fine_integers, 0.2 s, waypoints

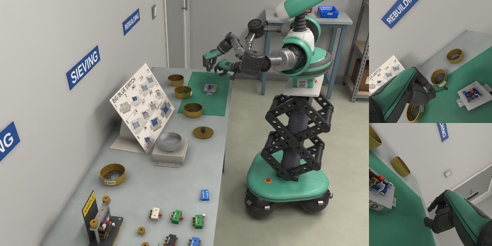R 503 -10 53, 52 -40 -76, 82 -1 57, 7, tips 15 32 124, 16 63 125, 6 44 74, -10 40 66, -21 39 59. L 484 220 175, 12 3 -99, -96 -27 -12, 0, tips 15 -39 125, 17 -50 125, 6 -45 63, -10 -43 56, -22 -42 51. Base. Camera -149 1889 953, 36 -76 -54, -91 -41 -2
50310,-1032,5277,18386,15965,1829,689,1539,3156,12393,1572,6302,12545,628,4389,7424,-960,3974,6567,-2136,3867,5924,48400,22034,17522,-24277,18439,-1171,0,1488,-3929,12494,1708,-4966,12499,628,-4505,6270,-987,-4285,5584,-2179,-4194,5115,0,0,0

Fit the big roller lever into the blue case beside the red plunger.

50303,-1027,5254,18387,15971,1830,704,1535,3158,12396,1571,6266,12534,625,4384,7427,-966,3974,6568,-2116,3860,5920,50214,18014,14779,-24893,17549,-1105,16,1726,-5271,12072,1791,-4453,12293,627,-4507,6299,-997,-4311,5561,-2143,-4198,5128,-2,-6,-3
